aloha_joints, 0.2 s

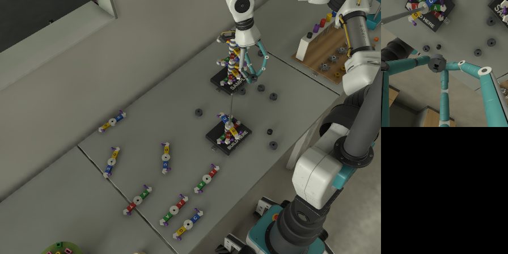R joints 117 47 -101 99 -63 107 -46, 427 -188 1043, -29 -6 -95, 16 -99 1, 20, tips 0 -36 200, 6 4 200, -5 4 200. Torso joints 290. Base. Camera -15 508 1936, 42 -35 -84, -70 -71 -6
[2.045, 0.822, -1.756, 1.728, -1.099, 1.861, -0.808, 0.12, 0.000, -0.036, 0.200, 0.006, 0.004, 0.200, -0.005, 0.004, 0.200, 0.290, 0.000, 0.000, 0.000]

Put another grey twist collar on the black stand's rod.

[2.073, 0.688, -1.727, 1.691, -1.002, 1.833, -0.643, 0.03, 0.000, -0.028, 0.198, 0.004, -0.003, 0.199, -0.003, -0.003, 0.199, 0.289, 0.000, 0.000, 0.000]
